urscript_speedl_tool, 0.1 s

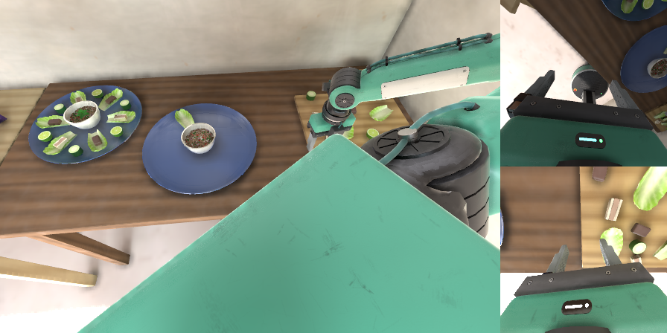R 219 547 423, 0 100 1, 97 0 26, 62. L -513 293 225, 0 100 0, 76 0 64, 110. Head -40 58. Camera 643, 0 85 53, 100 0 0

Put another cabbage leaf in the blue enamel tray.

speedl(in_tool([-0.114, 0.169, 0.049, -0.03, 0.00, 0.19]), a=5) # right
rq_move(110) # right
speedl(in_tool([-0.004, 0.000, -0.001, 0.00, 0.00, 0.00]), a=5) # left
rq_move(0) # left
set_head([0.00, 0.00])
